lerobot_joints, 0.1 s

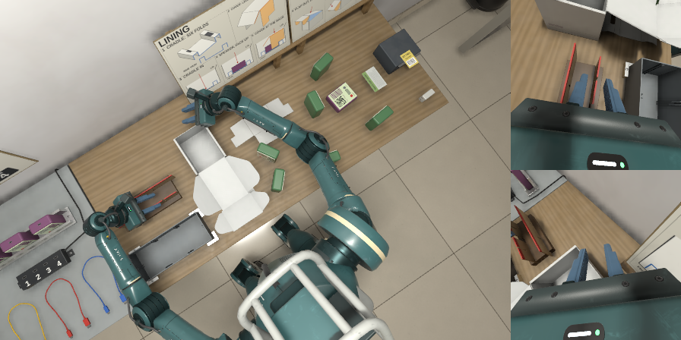R joints 52 28 -32 69 -112 64 -32, 672 -180 163, 52 54 -65, 72 -70 0, 29. L joints 59 19 -42 50 -92 93 -85, 565 108 110, -19 -66 -73, -96 27 1, 29. Torso joints 413. Base. Camera 267 -81 1267, 10 -11 -99, -74 -67 0
{"right_j1.pos": 51.6, "right_j2.pos": 27.6, "right_j3.pos": -31.8, "right_j4.pos": 69.2, "right_j5.pos": -112.1, "right_j6.pos": 63.6, "right_j7.pos": -31.6, "right_grip.pos": 27, "left_j1.pos": 59.0, "left_j2.pos": 19.0, "left_j3.pos": -42.4, "left_j4.pos": 50.4, "left_j5.pos": -91.9, "left_j6.pos": 93.4, "left_j7.pos": -85.3, "left_grip.pos": 27, "t1.pos": 413.4, "forward.pos": 0.0, "left.pos": 0.0, "turn_left.pos": 0.0}

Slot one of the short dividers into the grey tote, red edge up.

{"right_j1.pos": 51.5, "right_j2.pos": 27.6, "right_j3.pos": -31.8, "right_j4.pos": 69.3, "right_j5.pos": -112.1, "right_j6.pos": 63.6, "right_j7.pos": -31.5, "right_grip.pos": 27, "left_j1.pos": 57.5, "left_j2.pos": 19.1, "left_j3.pos": -42.8, "left_j4.pos": 51.9, "left_j5.pos": -92.3, "left_j6.pos": 92.1, "left_j7.pos": -84.6, "left_grip.pos": 27, "t1.pos": 413.4, "forward.pos": 0.0, "left.pos": 0.0, "turn_left.pos": 0.0}
